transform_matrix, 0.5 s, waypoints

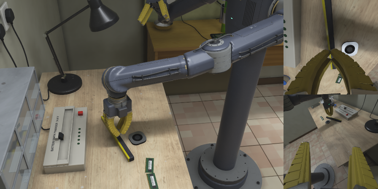R 443 -236 264, 49 69 -54, 62 -71 -34, 110. L 817 212 62, 3 0 -100, -100 -5 -3, 0. Camera 1093 1008 860, -34 -73 -60, -90 43 0
right matrix: 0.617 0.618 0.488 0.443 0.164 -0.707 0.688 -0.236 0.770 -0.344 -0.537 0.264; gripper: 0.110
left matrix: 0.051 -0.998 0.035 0.817 -0.999 -0.051 0.000 0.212 0.002 -0.035 -0.999 0.062; gripper: 0.000

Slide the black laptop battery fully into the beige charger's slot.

left matrix: 0.051 -0.998 0.035 0.815 -0.999 -0.051 0.000 0.191 0.002 -0.035 -0.999 0.026; gripper: 0.033
